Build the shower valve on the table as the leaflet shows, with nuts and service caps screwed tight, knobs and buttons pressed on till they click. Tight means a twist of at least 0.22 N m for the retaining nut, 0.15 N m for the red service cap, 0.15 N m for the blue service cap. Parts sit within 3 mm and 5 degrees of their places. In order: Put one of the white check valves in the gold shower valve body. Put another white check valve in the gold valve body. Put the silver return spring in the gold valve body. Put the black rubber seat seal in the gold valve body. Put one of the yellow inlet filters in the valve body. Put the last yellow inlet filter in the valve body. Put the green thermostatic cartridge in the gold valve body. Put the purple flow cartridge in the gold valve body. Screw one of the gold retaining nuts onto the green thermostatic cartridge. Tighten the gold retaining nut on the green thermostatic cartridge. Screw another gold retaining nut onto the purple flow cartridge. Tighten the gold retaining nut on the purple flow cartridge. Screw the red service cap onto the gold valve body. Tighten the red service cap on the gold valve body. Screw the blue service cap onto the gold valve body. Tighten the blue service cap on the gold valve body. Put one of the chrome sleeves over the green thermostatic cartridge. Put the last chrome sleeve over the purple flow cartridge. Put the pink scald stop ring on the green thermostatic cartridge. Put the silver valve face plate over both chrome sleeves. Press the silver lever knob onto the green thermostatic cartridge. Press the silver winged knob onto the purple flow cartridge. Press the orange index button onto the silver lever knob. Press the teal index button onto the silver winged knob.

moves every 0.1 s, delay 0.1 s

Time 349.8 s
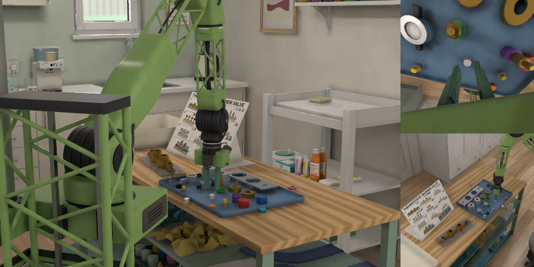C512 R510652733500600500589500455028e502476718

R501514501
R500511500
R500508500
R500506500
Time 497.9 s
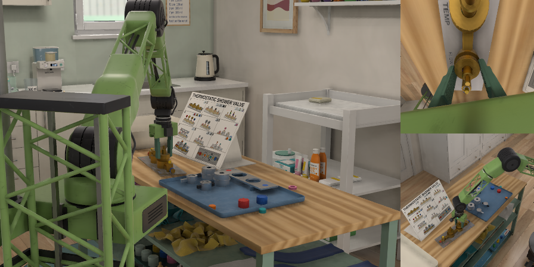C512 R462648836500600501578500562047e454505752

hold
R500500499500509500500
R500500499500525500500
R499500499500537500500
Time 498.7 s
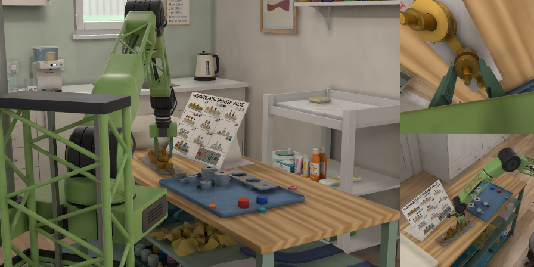C512 R462648836500600500600500490047e454506752

R500500499500540500500
R499500500500540500500
R499500500500540501500
R500500499500540501500
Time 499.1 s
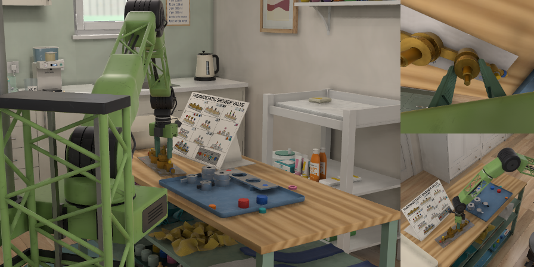C512 R462648836500600500577500436047e454506752

R500500499500540500500
R500500499500540500500
R500499499500541500500
R500499499500541500500
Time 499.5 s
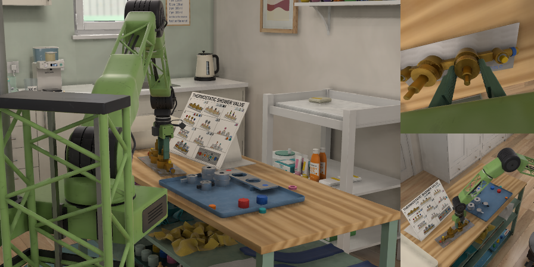C512 R462648836500600500527500404047e454506753

R500499499501541500500
R500500499501542500500
R500500499500542500500
R500500499500541500500
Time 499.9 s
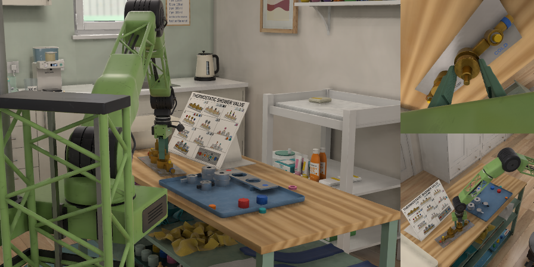C512 R462648836500600500468500405047e454506752

R500500499500540500500
R500500499500531501500
R500500499500517500500
hold
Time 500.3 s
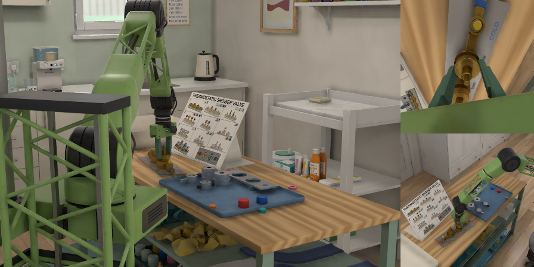C512 R462648836500600500432500426047e454506752

hold
R500500499500502500510
R500500499500502500506
hold
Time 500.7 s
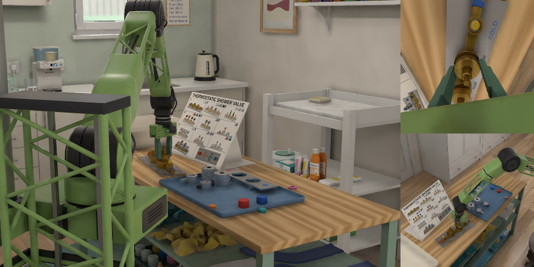C512 R462648836500600500431500427053e454506752

hold
hold
hold
R500488500500499500500
R503476498500497500500
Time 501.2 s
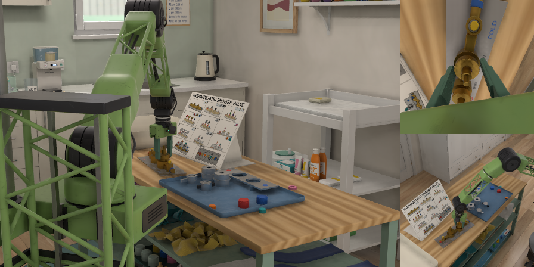C512 R462648836500600500431500428053e454504752

R514468489500491500500
R528470480500485500497
R539481471500481500500
R543493465499478500493
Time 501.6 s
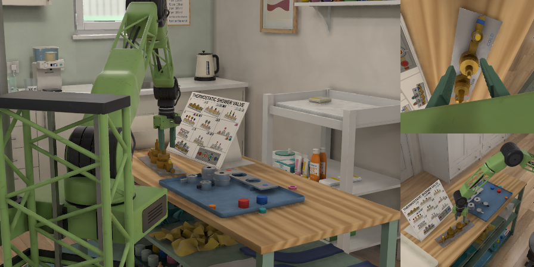C512 R470635830500600501443501418050e460493744

R541501459499476500500
R536503454500475500500
R528502449500475500500
R523504446499475500500
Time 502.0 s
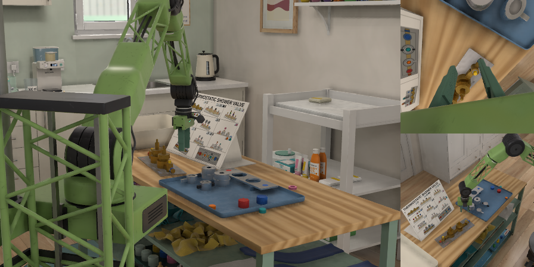C512 R487636812500600501477501403046e471484736

R517503446499477500500
R512503447499480500500
R508502454499483500500
R506503463499487500500
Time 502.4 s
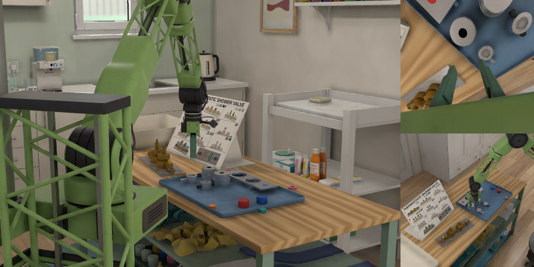C512 R494637789500600501509501400046e477476728

R504502473500491500500
R502501481500495500500
R501500490499498500500
R500500497
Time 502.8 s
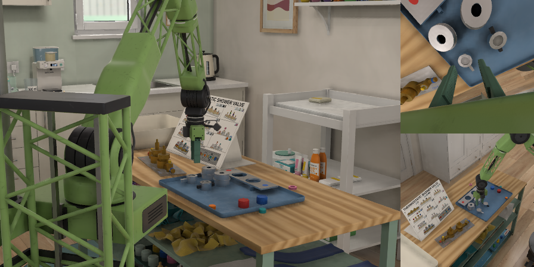C512 R495638778500600501521501402046e479473725

hold
hold
hold
B495494498
B487485495
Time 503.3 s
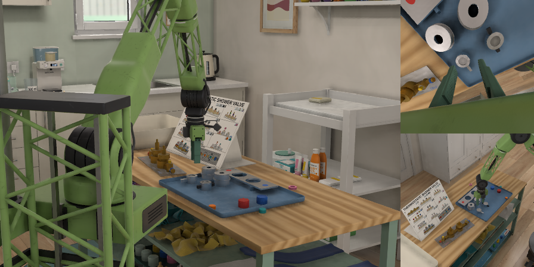C512 R495638778500600500521500402046e479473724

B483481493
B488485495
hold
hold
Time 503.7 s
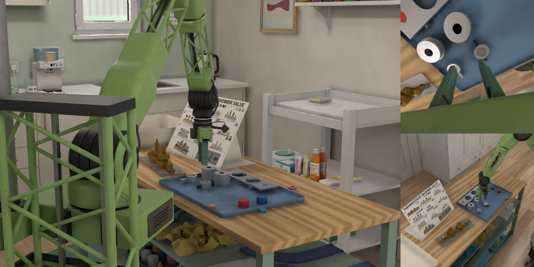C512 R503638769500600500520500402046e486473717

hold
hold
hold
hold
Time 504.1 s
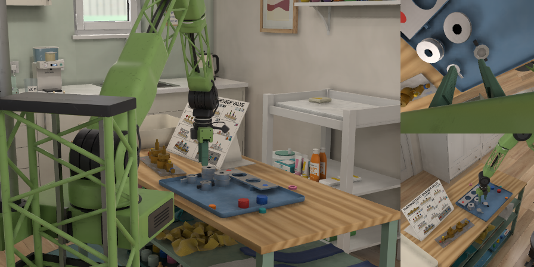C512 R502638770500600500520500402046e485473717

R506500488500493500500
R514501475500485500500
R521501464500476500500
R524502458500470500500
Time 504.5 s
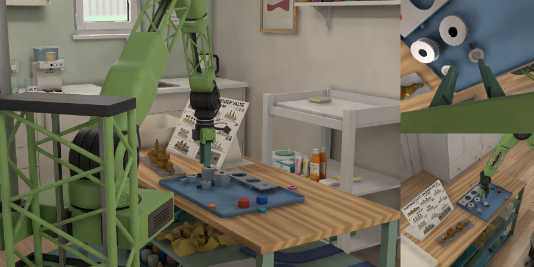C512 R506638763500600500535500406046e490471713

R524502456500467500500
R523501457500466500500
R522501460499466500500
R522501461499466500500
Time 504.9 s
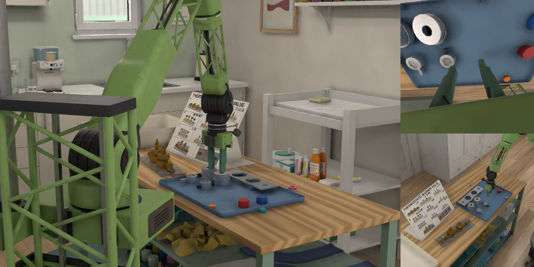C512 R517639744500600500575500434046e500467705

R522502461500466500500
R521503460500467500500
R522504459500467500500
R522506459499467500500
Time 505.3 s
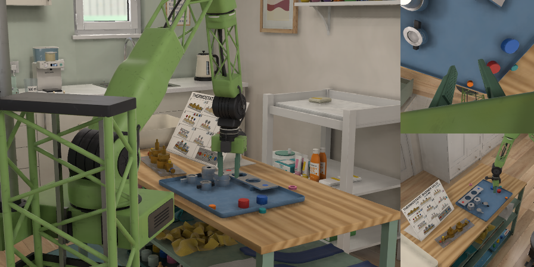C512 R526640727500600500598500479046e511466697

R521511462499471499500
R518516468500476499500
R511518480500483500500
R505517491500491500500
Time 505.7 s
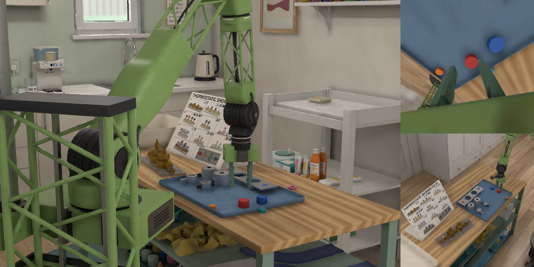C512 R535645712500600500598500519046e522469694

R501512498
R501505500500499500500
R500500500
hold
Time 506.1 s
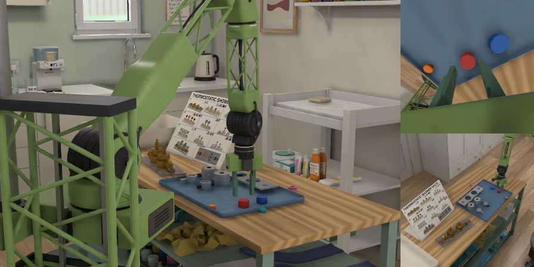C512 R535649711500600500597500524046e523472695

hold
R500506501
R500513502
R501517502
